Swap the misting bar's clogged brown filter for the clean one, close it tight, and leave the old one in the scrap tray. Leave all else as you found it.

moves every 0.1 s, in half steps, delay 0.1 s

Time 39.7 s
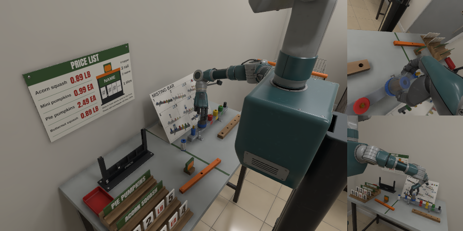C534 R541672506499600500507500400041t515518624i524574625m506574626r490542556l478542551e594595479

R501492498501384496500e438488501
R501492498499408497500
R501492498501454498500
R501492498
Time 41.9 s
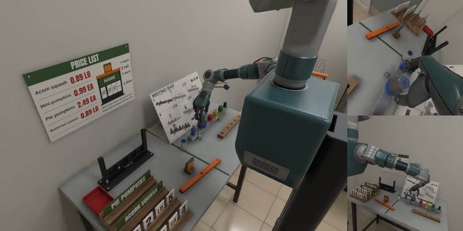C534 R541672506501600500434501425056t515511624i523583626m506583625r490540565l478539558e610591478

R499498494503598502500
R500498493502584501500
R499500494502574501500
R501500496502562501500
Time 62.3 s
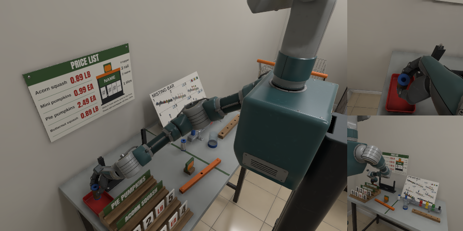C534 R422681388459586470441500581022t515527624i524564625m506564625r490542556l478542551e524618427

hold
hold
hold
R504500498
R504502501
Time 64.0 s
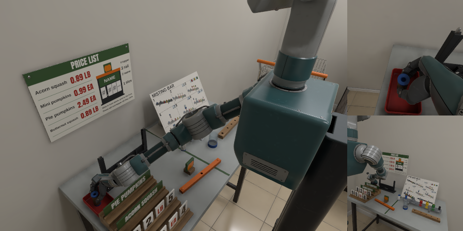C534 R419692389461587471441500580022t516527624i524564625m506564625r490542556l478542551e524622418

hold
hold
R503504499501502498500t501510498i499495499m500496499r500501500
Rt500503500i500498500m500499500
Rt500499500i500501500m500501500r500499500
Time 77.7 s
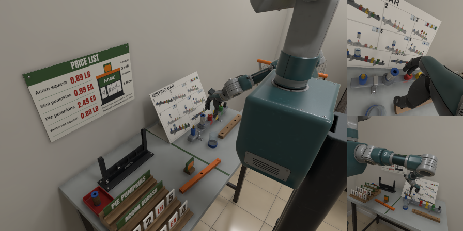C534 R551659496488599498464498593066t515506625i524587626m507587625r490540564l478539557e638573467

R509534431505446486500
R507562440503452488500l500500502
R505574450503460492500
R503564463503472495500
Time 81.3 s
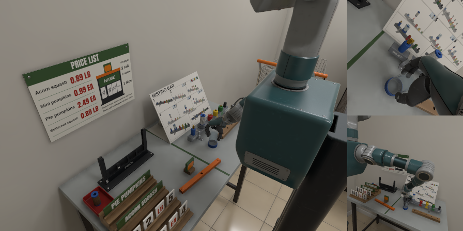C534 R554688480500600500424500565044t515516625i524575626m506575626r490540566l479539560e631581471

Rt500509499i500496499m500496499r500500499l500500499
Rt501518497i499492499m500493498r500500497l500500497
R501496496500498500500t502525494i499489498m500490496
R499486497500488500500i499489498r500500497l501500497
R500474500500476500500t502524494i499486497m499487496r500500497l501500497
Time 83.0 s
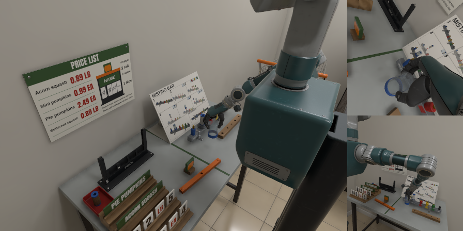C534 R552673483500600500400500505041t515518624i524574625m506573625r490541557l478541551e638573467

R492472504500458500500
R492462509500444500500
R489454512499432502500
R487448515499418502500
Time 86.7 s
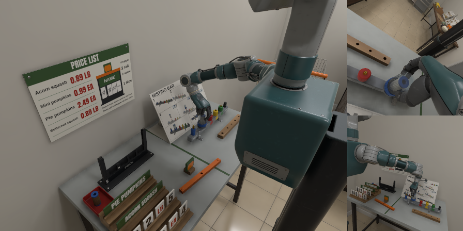C534 R540672505500600500569500428041t516518624i524574625m506573625r490543556l478542551e582591480

Rt501524495m500488496e493496500
hold
hold
R499500497500544500500
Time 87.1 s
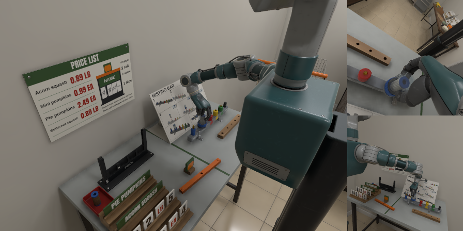C534 R541672505500600500569500428041t516518624i524574625m507573625r490543556l478542551e581590480

R501502496500588500500
R502502497502610501500
R502502497502612501500e559502502
R502502497502612501500
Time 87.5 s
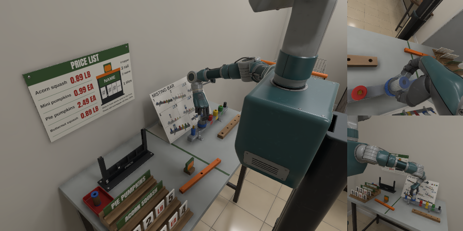C534 R540672505500600500517500401041t515517624i524573625m507573625r490543556l478542551e587592480

R503502495502612501500
R503502495502612501500
R503504495499612502500e594478487
R503504495499612502500
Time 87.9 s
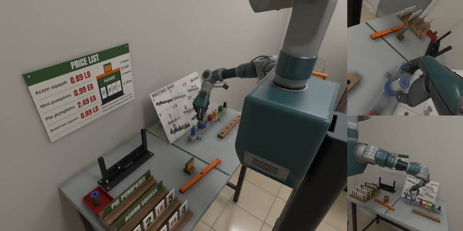C534 R540672505500600501441501419041t514517624i524573625m507573625r490543556l478542551e605590479

R503502495502610501500
R503502492502598501500t505525495i498488498
R505504493500582500500
R505504493500572500500e531474490
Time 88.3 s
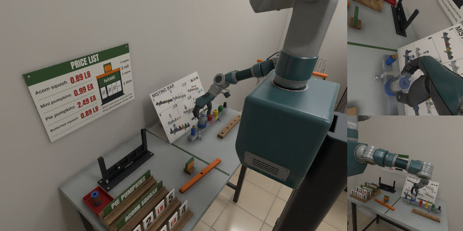C534 R540672506500600500402500479041t513517624i524573625m507573625r490543556l478542551e622584475

R503504492500562500500e518474495
R504504491500550500500t506525494e512482496
R504504491500542500500e511494495
R502504489501542498500
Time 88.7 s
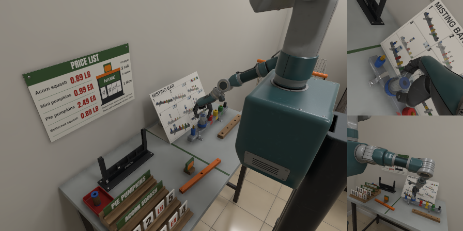C534 R541672506500600500402500520041t514518624i524574625m507573625r490543556l478542551e626579474

R502504489501542498500
R502504489500542500500
R502504489498546499500
R501504488499550497500
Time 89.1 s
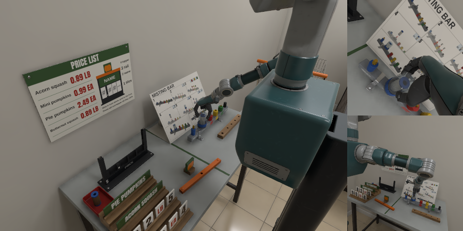C534 R541672506499600500412499548041t515518624i524574625m507574625r490543556l478542551e628578473

R500504490501550498500
R500502490500554500500
R500502490500574500500
R500502490501596498500
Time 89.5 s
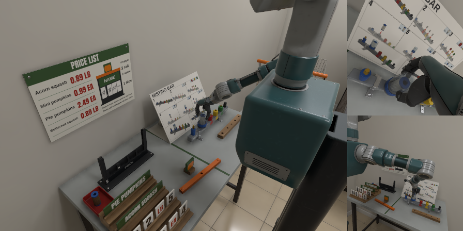C534 R541672506500600500437500578041t515518624i524574625m507574625r490543556l478542551e627580473

R498502492501608498500
R498502492501612498500
R497502493501612498500
R497502493501612498500
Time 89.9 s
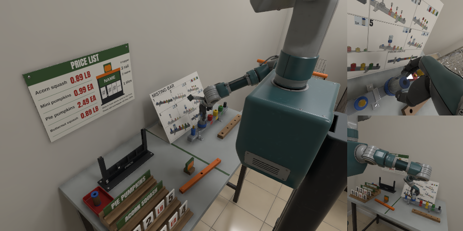C534 R541672506499600500509500600041t516518624i524574625m507574625r490543556l478542551e617588476

R497500493501612498500e417542508
R497500493501604498500
R496500495501568498500
hold
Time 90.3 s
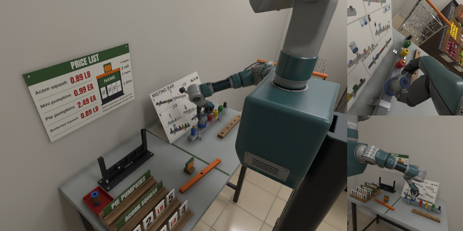C534 R541673505500600500574500567041t516518624i524575625m507574625r490543556l478542551e601597478

Rt503523495i498486497
hold
Rt502518497i499489498m500490497
R498500496500500500500t501506499i500496499m500497499
R498500496500502500500t500499500i500501500m500501500
Rt500499500i500501500m500501500
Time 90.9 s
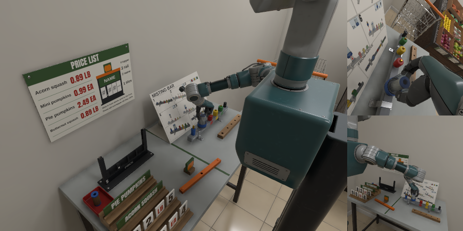C534 R541673505500600500578500563042t516518624i524575625m507574625r490543556l478542551e599598478

Rt500498500i500502500m500501500
Rt500498500i500502500m500502500
R498500496500492500500t500495500i500505500m500505500r500499501l500499501
R499500497499454502500t500495500i500506500m500507500r500499502
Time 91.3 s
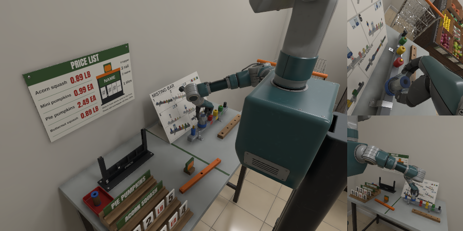C534 R541673505500600500578500562047t516516624i524578625m506577625r490543556l478542551e598598478

R502498497499414502500i500504500m500507500r500498506l501498505
R505498496500392500500t499498500i500501500r500499504l501499504e577454497
R503498495500388500500m500500499r500497504l501499506
R501498496500388500500m500498500r500498503
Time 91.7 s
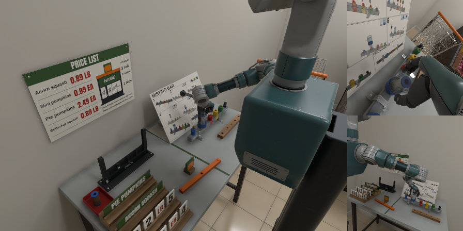C534 R541673505500600500538500592058t516511624i524583626m506585626r490541560l478540555e608593478

R501498496499388502500r500499503l500499504
R501498496497386501500r500500502l500500502
R502498497499390502500l500500501
R501498498501414503500r500501501
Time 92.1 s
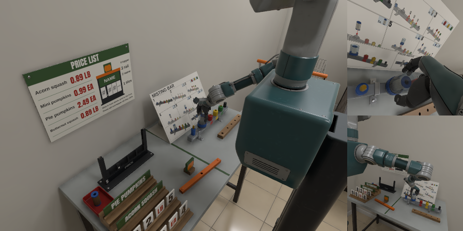C534 R541673505501600499460501591057t515511624i524583626m506583625r490539564l478539559e623584475

R501496498501438503500r500501501
R501498498499448502500r500501501
R501498498499450502500r500500501
R501498498500454500500
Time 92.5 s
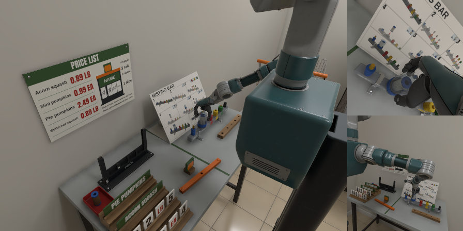C534 R541673505501600499419501559057t515511624i524583626m506583625r490540565l478539559e628580473

R501498498500458500500e494488505
R502498497500458500500
R499496497502458501500
R500500493500460500500
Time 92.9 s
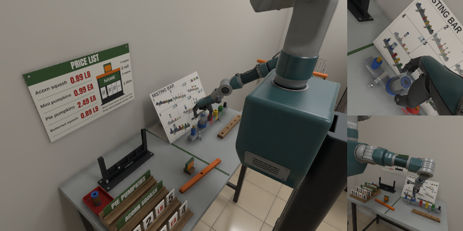C534 R541672506501600500405501531057t515511624i524583626m506583625r490540566l478539559e627578473

R499498494500458500500
R499498494500446500500e485526504
R499498494499432502500
R499498494497422501500
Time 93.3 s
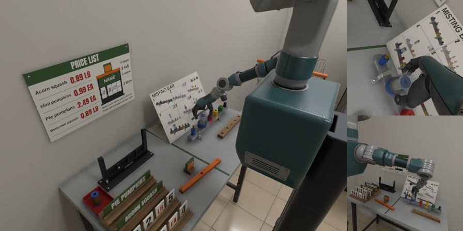C534 R541672506501600500400501499057t515511624i524583626m506583625r490540566l478539559e625581474

R497496498499408502500
R499498497500396500500
R499498497500388500500
R499498497498388499500
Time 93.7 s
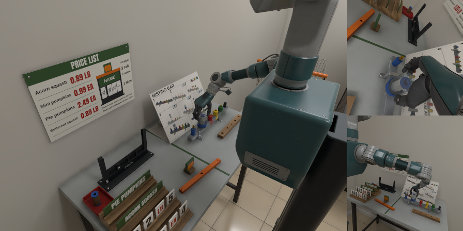C534 R541672505500600500421500439057t515511624i524583626m506583625r490540566l478539559e615588477

R501496498499388497500
R502496497501388498500
R502496497501388498500e405502505
R503498499502388497500
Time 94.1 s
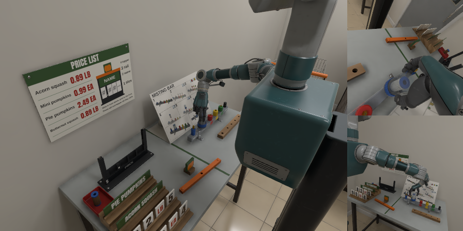C534 R540672505499600499489499401057t515511624i524583626m506583625r490540566l478539559e595594480

R502496501502386497500
R503498499502394497500e453490502
R501496498501432498500
R501496498501472498500
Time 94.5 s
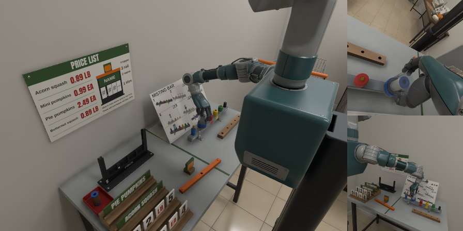C534 R541672505499600499562500422057t515511624i524583626m506583625r490540566l478539559e583592480

R503498499
hold
Rt500503500i500497500m500497500
Rt500505500i500495500m500495500
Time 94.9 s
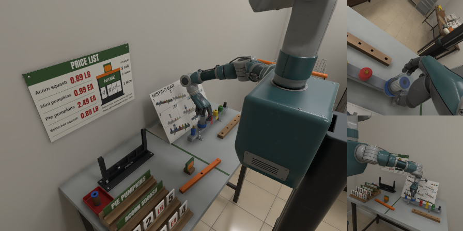C534 R541672505500600499572500430057t515511624i524583626m506583625r490540566l478539559e582591480

Rt500505500i500495500m500495500
R501498496500502500500t500505500i500495500m500495500
Rt500504500i500495500m500495500
Rt500504500i500495500m500495500
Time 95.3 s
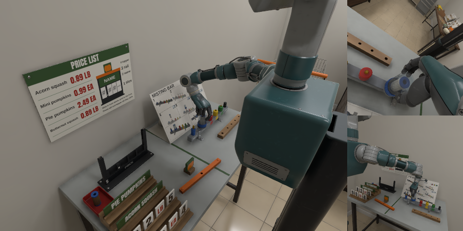C534 R541672505500600500571500430047t515516624i524577626m506577626r490540566l478539559e582591480

Rt500500499i500499500m500499500
Rt501509499i499496499m500496499r500501499l500500499
R501500498502508501500t501518497i499492498m500492497r500500497l501500497
R501500498503544499500t502524495i499489497m500489496
R502500497503584499500i499489498r500500497
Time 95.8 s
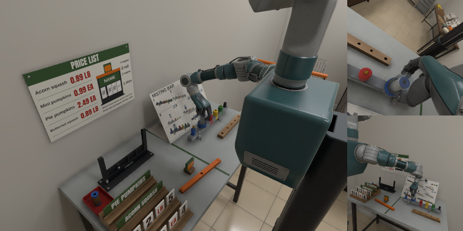C534 R541672505500600500570500428043t515518624i524575625m506575625r490540565l479539558e582592480

R501500496502606501500t503523495i498487498m499488497r500500497l501500498
R502500497502610501500l500500498e556502500
R502500497502612501500r500500497l500500498
R501502496502612501500r500500497l500500498
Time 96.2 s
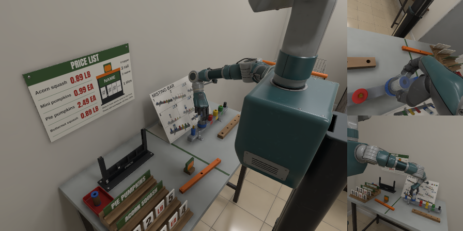C534 R541672506500600500509500400041t514518624i524574625m506574625r491540561l479539555e590593480

R501502496502612501500
R502502497502610501500i499488498r499501498l500501498e597476486
R502502497502610501500
R503502495502610501500
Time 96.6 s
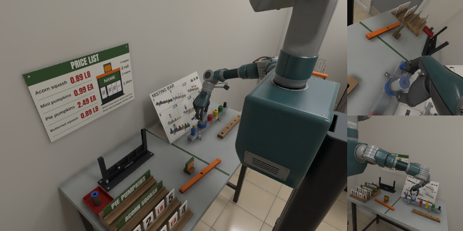C534 R541672506501600500435501424041t514518624i524574625m505574625r491540558l479540553e609590478

R502502494502598501500r500501499l500501499
R503502495502584501500
R503502495503574499500e533466491
R502502494503562499500r500501499l500501499
